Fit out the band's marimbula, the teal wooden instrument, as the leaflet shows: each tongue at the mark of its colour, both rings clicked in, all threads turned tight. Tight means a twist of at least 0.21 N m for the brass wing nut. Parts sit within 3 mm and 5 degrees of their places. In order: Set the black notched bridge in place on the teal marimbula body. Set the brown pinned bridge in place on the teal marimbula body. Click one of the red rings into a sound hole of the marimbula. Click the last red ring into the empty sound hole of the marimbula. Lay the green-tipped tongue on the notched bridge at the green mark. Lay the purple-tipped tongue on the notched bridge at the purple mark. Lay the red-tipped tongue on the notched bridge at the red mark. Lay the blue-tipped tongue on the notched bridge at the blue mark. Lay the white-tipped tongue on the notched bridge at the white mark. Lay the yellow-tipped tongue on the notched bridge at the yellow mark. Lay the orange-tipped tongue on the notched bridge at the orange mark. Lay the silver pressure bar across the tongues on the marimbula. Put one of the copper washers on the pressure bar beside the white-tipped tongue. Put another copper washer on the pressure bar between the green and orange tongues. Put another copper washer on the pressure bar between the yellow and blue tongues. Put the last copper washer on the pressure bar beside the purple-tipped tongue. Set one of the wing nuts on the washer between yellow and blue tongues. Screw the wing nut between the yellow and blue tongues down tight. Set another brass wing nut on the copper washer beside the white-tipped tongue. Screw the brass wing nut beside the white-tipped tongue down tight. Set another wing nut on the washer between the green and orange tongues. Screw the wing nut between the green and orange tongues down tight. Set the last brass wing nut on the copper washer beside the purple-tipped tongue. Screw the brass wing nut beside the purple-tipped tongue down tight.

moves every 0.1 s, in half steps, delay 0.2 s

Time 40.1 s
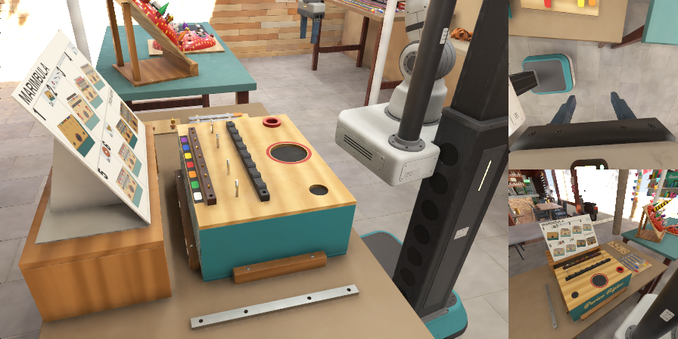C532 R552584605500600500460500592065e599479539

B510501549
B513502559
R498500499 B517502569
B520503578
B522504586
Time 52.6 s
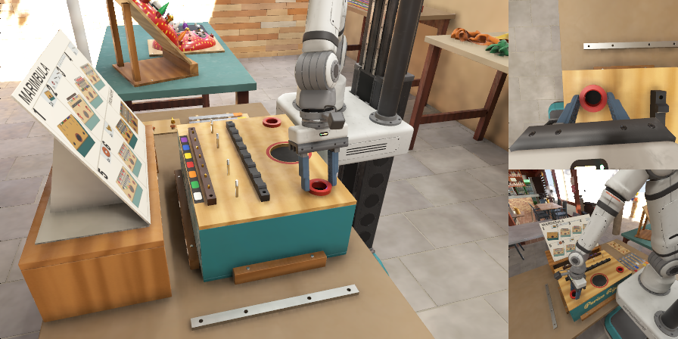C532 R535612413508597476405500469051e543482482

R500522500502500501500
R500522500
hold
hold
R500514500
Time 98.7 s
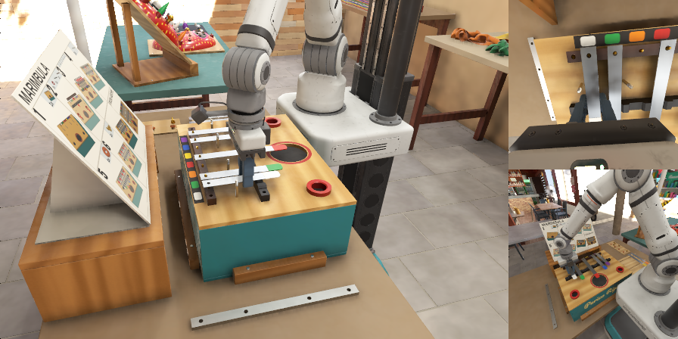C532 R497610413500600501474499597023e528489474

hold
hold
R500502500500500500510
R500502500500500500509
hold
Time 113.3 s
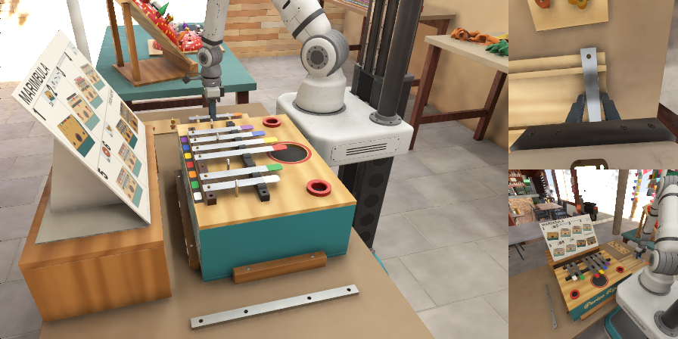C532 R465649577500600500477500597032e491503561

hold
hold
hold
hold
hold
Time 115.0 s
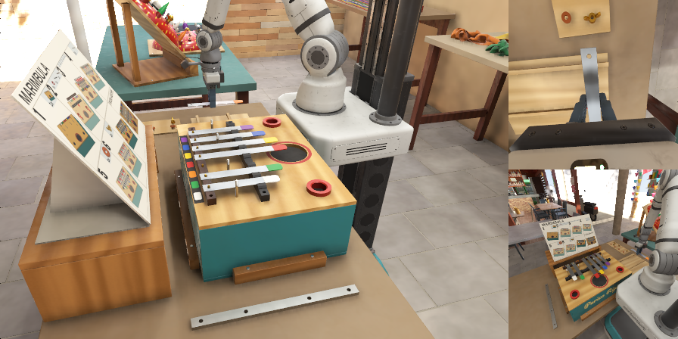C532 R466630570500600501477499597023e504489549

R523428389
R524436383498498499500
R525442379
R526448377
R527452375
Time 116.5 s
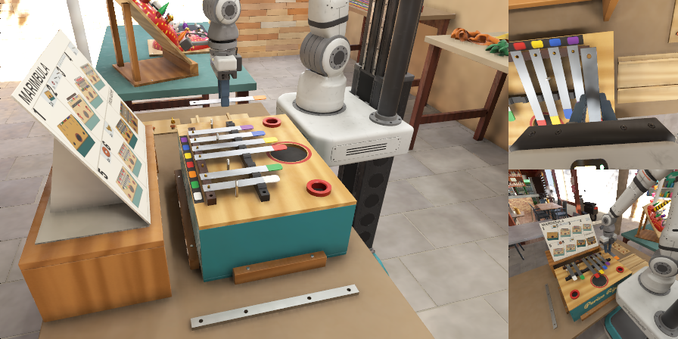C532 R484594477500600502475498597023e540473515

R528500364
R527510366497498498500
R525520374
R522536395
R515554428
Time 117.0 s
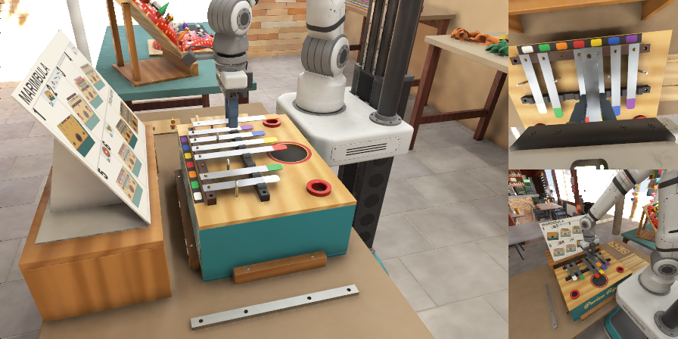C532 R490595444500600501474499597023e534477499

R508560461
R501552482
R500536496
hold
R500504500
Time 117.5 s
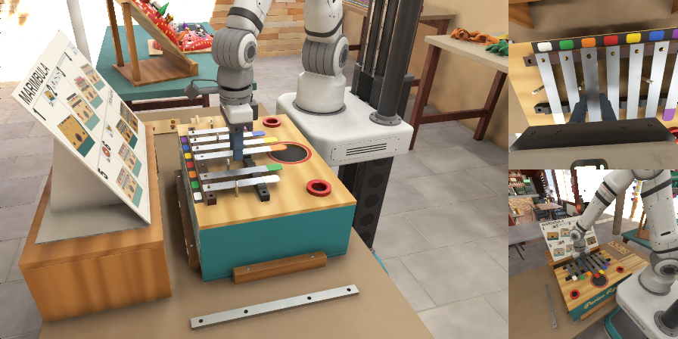C532 R492607433500600500474500597023e528483487

hold
hold
R500504500
R500508500
R500514500502498501500
R500516500
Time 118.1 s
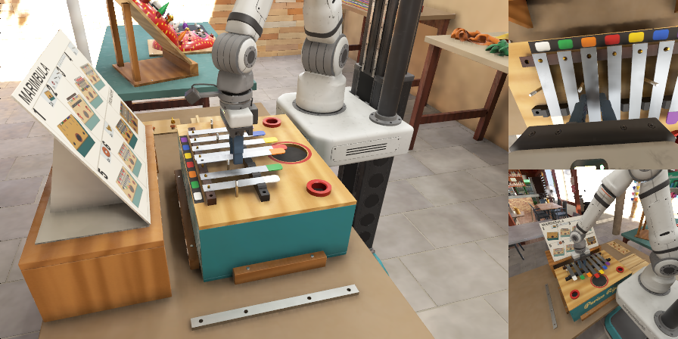C532 R492608433500600500474500597023e528483486

R500514500
R500510500
R500506500
hold
hold
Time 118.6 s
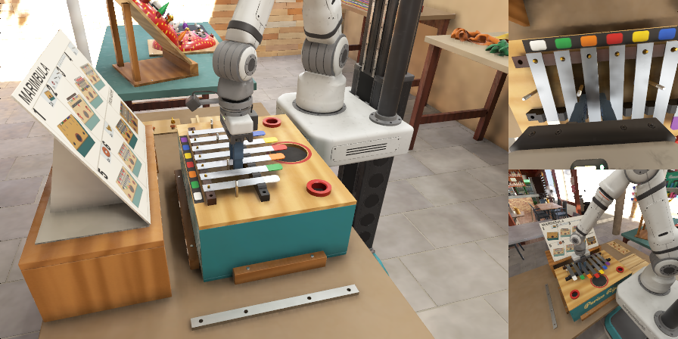C532 R492612433500600501474499596023e526484484

R500502500499500502510
R500502500499500502509
hold
hold
R502490501
R502474501
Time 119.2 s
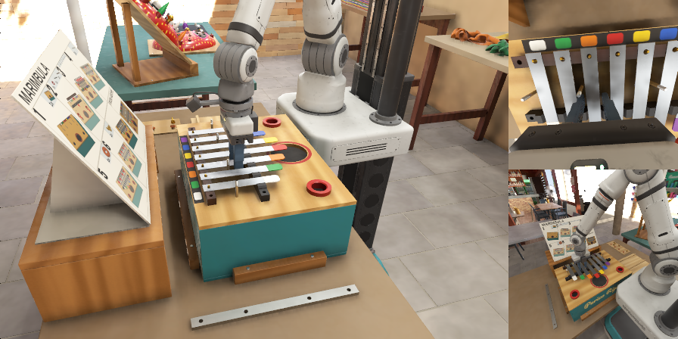C532 R492612433499600501474499596032e527484484

R502452497
R504432489
R512424463
R525432431
R535450401501502498500
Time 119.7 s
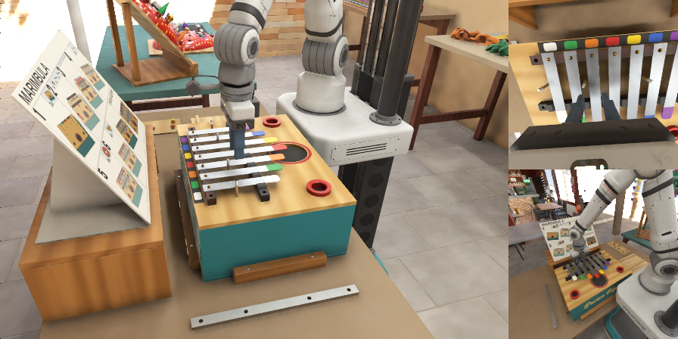C532 R493599430499600500474499596032e531481490

R541470386
R543490382
R543506382
R542524384
R540542387
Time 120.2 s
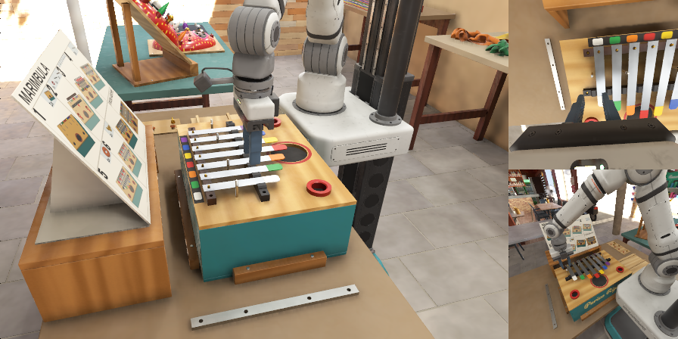C532 R502592402499600501474499597032e533487475

R538562395
R532580406
R526596421
R522608437
R518614452498502499500
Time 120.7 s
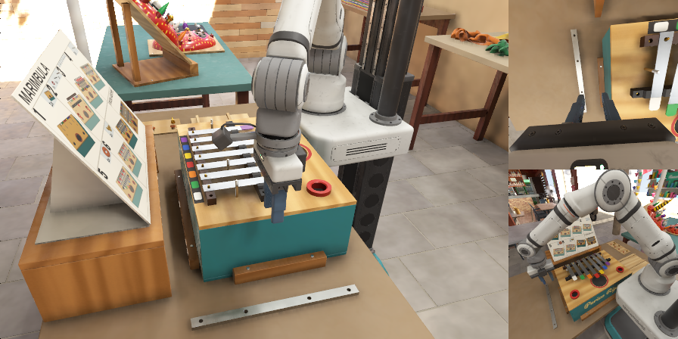C532 R510609377499600502475498597032e533504453

R511614467
R505606480
R500592491497500501500
R500570496
R500552500
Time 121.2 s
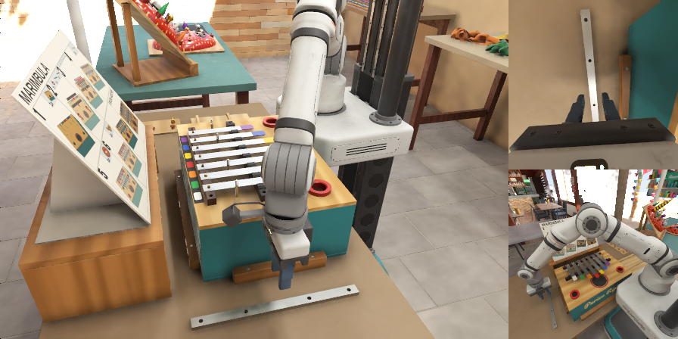C532 R513636368500600501475499597032e532522440

R500532500
hold
R500502500
hold
hold
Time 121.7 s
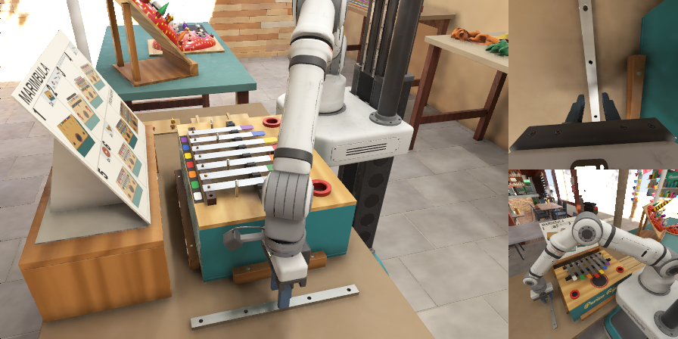C532 R513643368499600500475500597032e532526438

R499510502
R499520502
R497528501
R498528499
R500524500
R500516500
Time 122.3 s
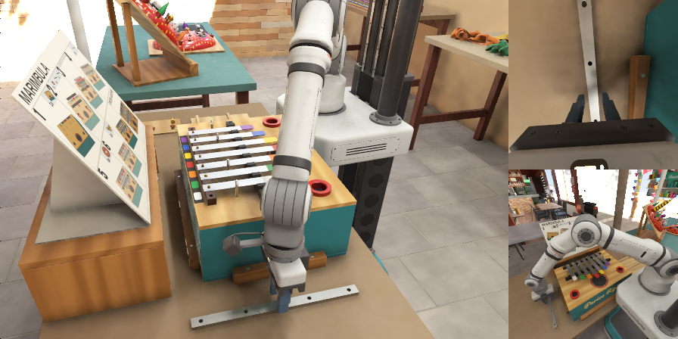C532 R513648368500600501475499597032e531529436

R500508500
R500506500
hold
hold
hold
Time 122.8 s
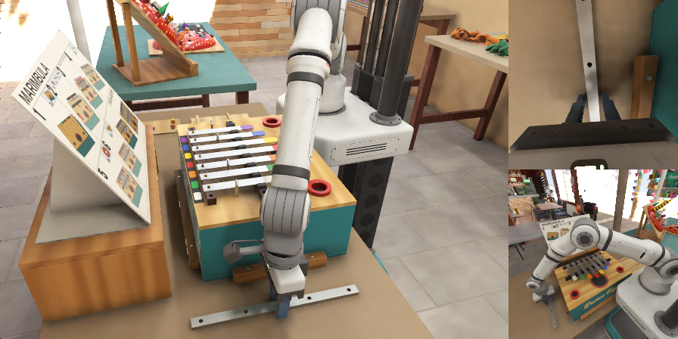C532 R513651368500600500475500597032e531531436

R500500500500500500468
hold
hold
hold
hold
hold
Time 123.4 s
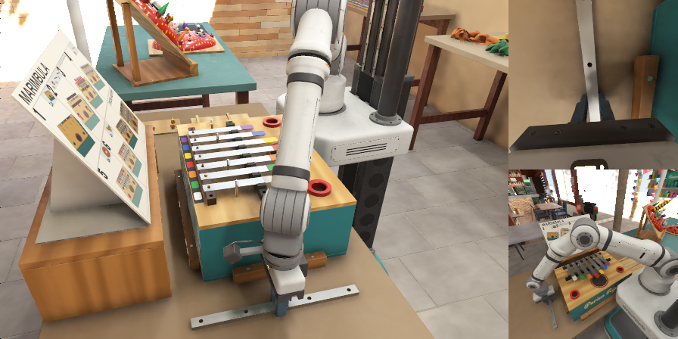C532 R513651368500600500475500597020e531531436

hold
R499498502
R500494500
R500478500
R500458500
R499428502
R498402503
R494378510
R491366520500498500500
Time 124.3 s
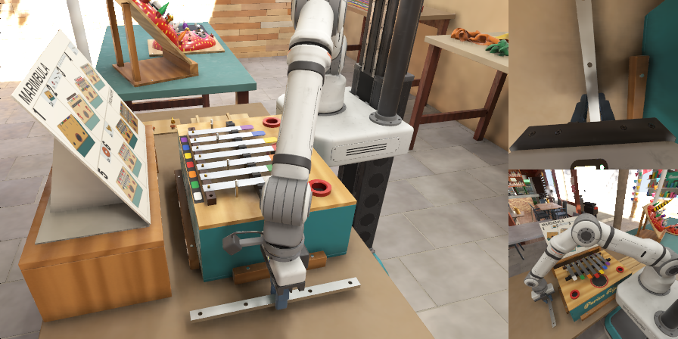C532 R513641368500600500475500597020e532523440

R486364533500492500500
R481368547500480500500
R474378563500458500500
R466388577500440500500
R459408594502428501500
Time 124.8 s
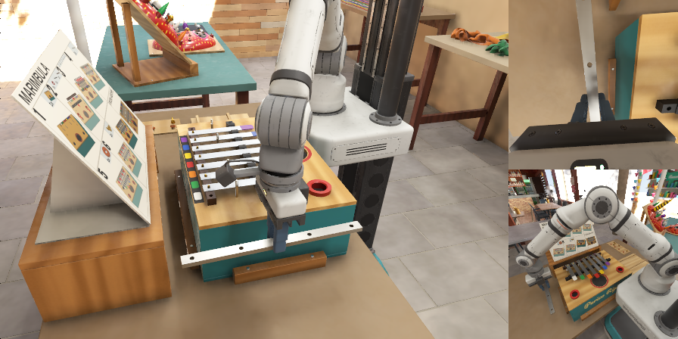C532 R509609376500600500466500594020e533502456

R455424605502424501500
R452448618502422501500
R448466625503422499500
R445486630503422499500
R445500627500422500500
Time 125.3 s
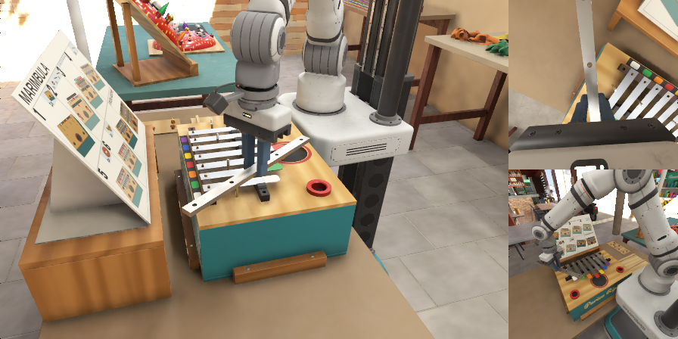C532 R499590402500600500415500553020e532486479

R447516624500424500500
R451526617502430501500
R459536598502442501500
R468538578502454501500
R480538548502474501500
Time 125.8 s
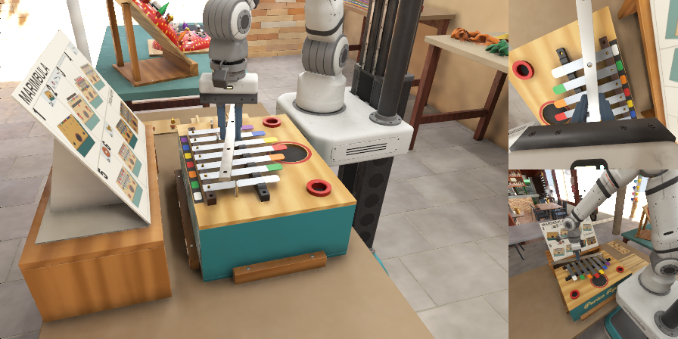C532 R487593433500600500400500490020e530479494

R489534524502490501500
R498522508
hold
hold
hold
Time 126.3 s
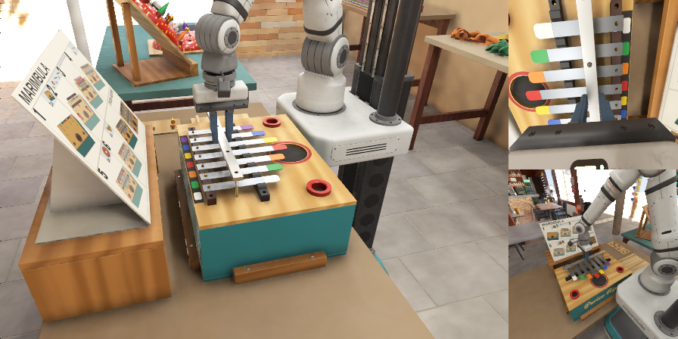C532 R483601442500600501403501474020e528480494

R500498500
R499502502
R500504500
R500506500
R500506500
R502508501
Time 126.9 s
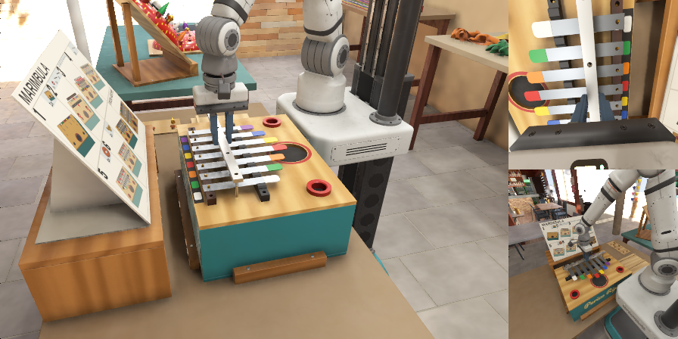C532 R483602442500600501403500474020e527481493

R502508501
R502510501
R500508500
R500508500
R500508500
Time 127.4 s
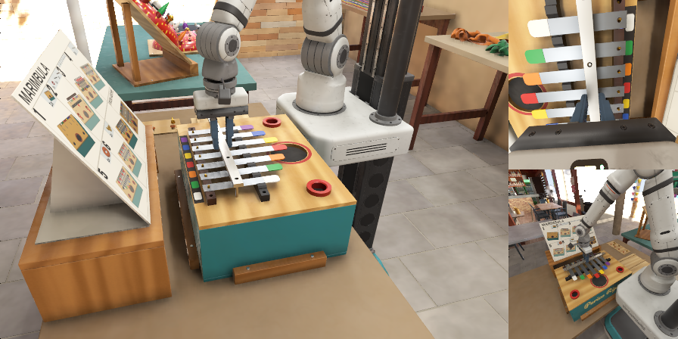C532 R484605442500600501403500474020e526482492

R501508503
R499508502
R500508500
R500508500
R500504500499500502500
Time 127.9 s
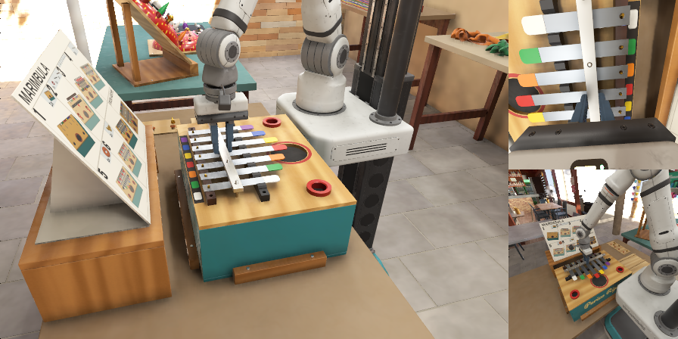C532 R483608442500600501403500474020e524482490

hold
hold
R500502500500500500514
hold
hold
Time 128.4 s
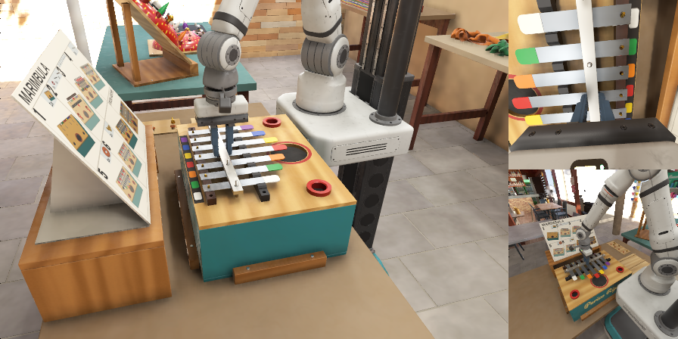C532 R483609442500600500403500474020e524483490

hold
hold
hold
R502498501
R502482501
R501460503
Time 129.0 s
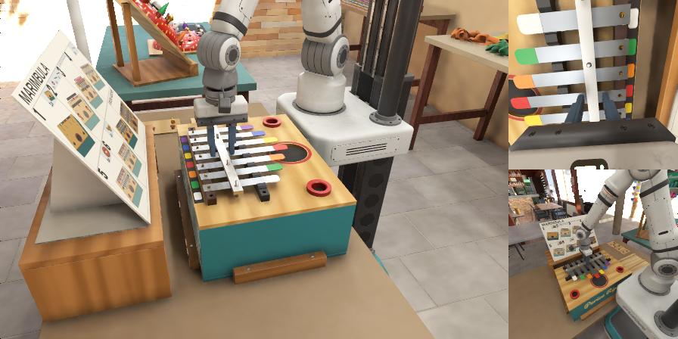C532 R483609442500600500403500474033e524483490

R497434510
R490416522
R471422555500504500500
R455444592501510498500
R442476616501512498500
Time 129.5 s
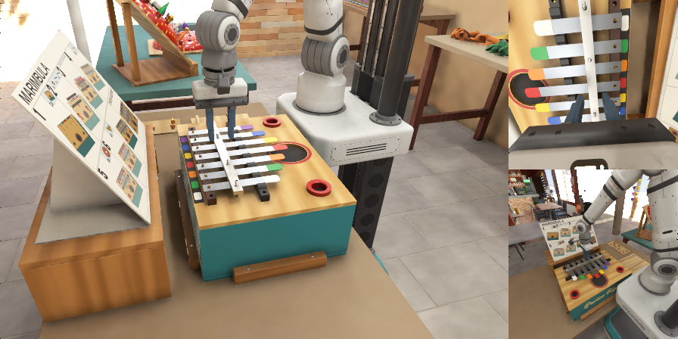C532 R482595445499600500403499474034e531477501

R440500622500512500500
R439518624502512501500
R439528624502512501500
R440536622502512501500
R441542621502512501500
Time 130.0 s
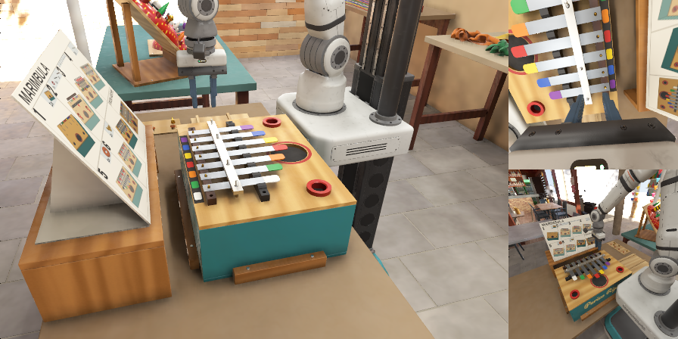C532 R468592475500600500401500485034e530476512

R441546621502512501500
R441550621502512501500
R442554619502512501500
R443558617502512501500
R444562616502512501500
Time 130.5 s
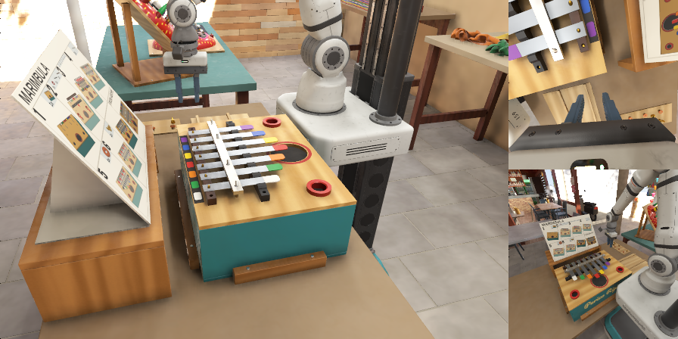C532 R454603505500600499400500495034e517479519

R445564614502512501500
R446566612502512501500
R447570610502512501500
R450574605502510501500
R454576598502510501500
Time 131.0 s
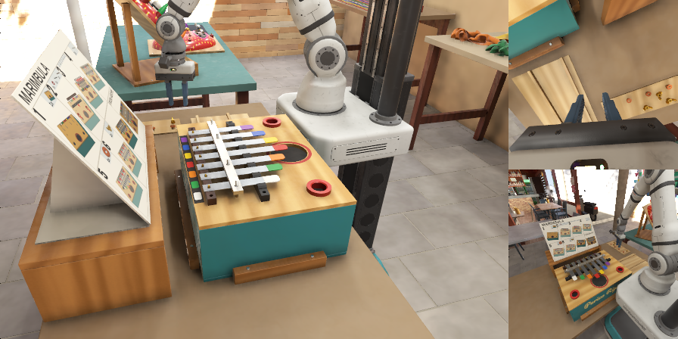C532 R441618534501600499400501506034e497489530

R461572581502508501500
R470566561
R482556536502502501500
R493546517
R497526505
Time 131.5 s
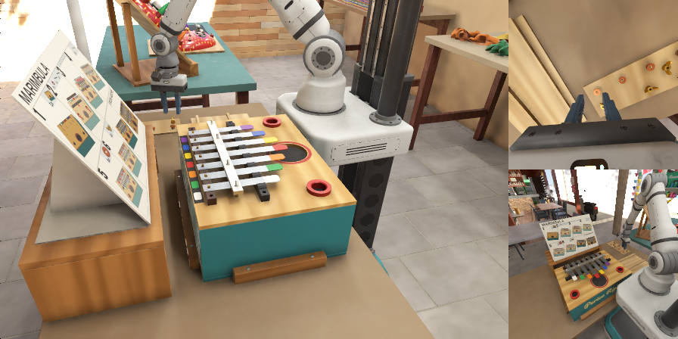C532 R432636555501600499401501512034e483503542

R499510502502500501500
hold
hold
R501510498
R503518499
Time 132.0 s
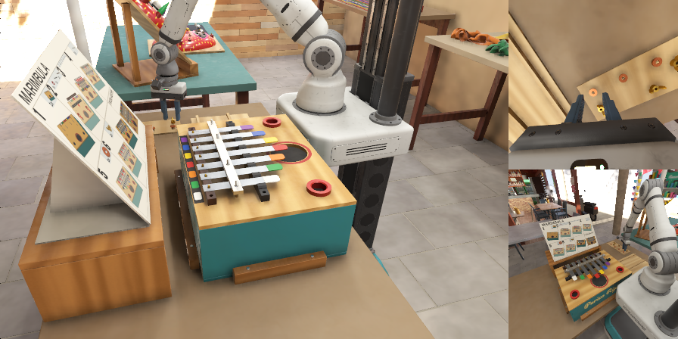C532 R431641556500600500401500513034e481505543

R502526501
R500526500
R500522500
R500518500
hold
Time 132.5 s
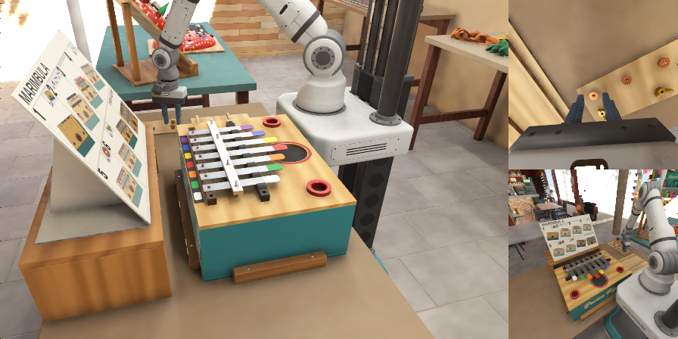C532 R432646556500600500401500513034e478508543

R500504500
hold
hold
R500498500500500500466
hold
hold
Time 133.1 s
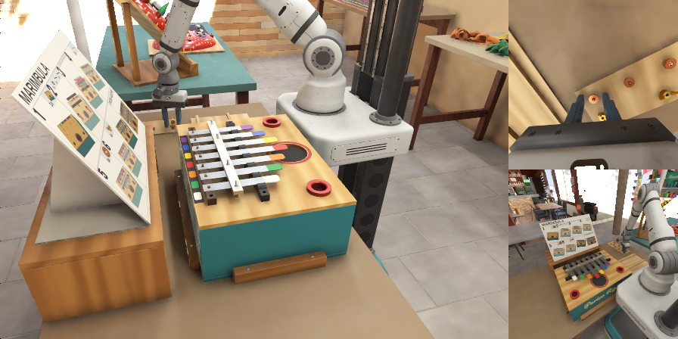C532 R431648556500600500401500513034e477509543

hold
hold
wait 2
R500498500
R500488500
R500474500
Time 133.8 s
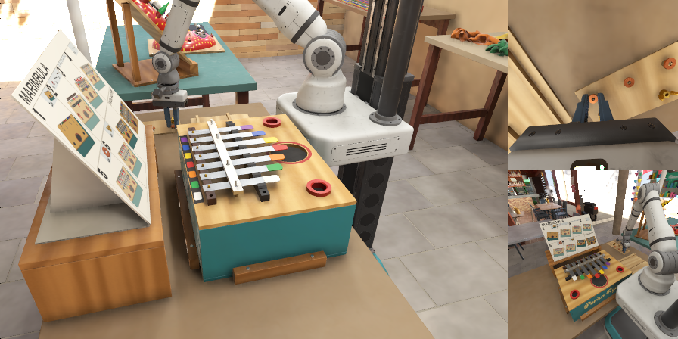C532 R431647556500600500401500513017e477509543

R503450495
R508426486
R514408467
R524398445
R531402424
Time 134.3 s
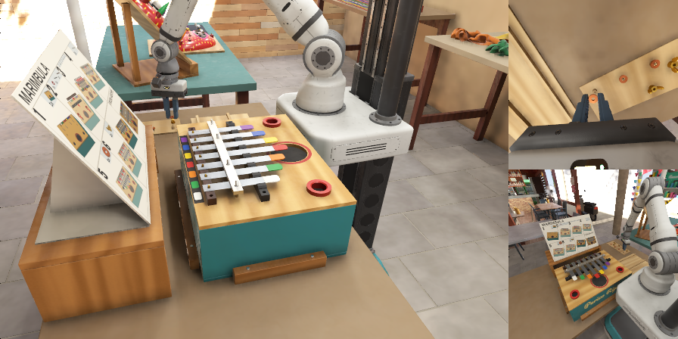C532 R433633553500600500401500513017e486499540

R539410410
R542422400
R546430393
R548438389
R550444386
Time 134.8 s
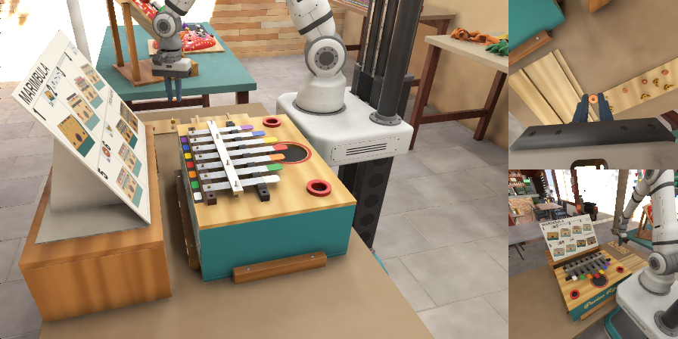C532 R442611530500600501401500513017e505484526

R551452384
R551456380
R551462380
R552464378
R552468378
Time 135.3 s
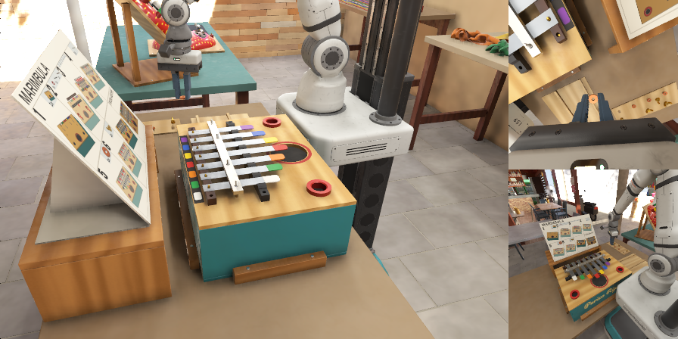C532 R454599500500600501401499513017e521478516

R553472376
R553476376
R554480375
R553482374
R554486375
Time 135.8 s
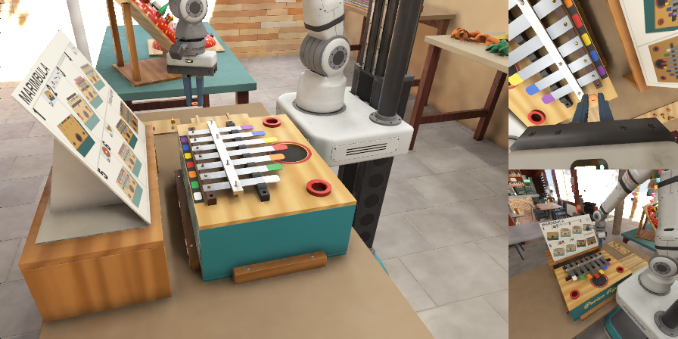C532 R467592469499600501401499513017e529476509

R553490374
R555494373
R554500372
R554506372
R553514376
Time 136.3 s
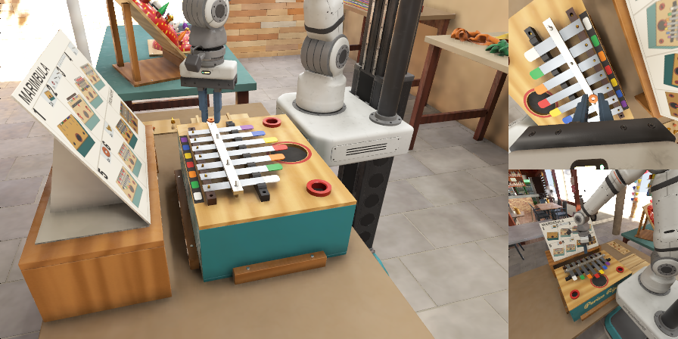C532 R480589437499600501401499513017e530479496

R550522382
R543532398
R534544418
R523548446
R511546472
